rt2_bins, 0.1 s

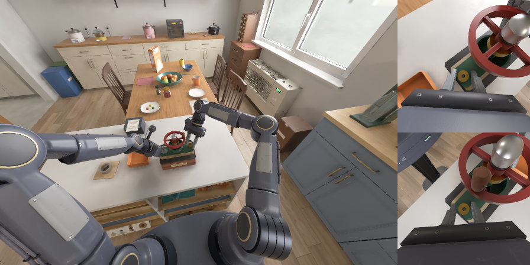R 509 -69 123, -40 39 -83, 70 71 0, 35. L 511 87 123, 40 -39 -83, -70 -71 0, 35. Base. Camera 52 -17 721, 66 -15 -73, -22 -98 0

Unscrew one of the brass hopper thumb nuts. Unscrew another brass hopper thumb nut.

0 128 128 128 128 128 93 160 128 128 129 128 128 93 173 128 128 128
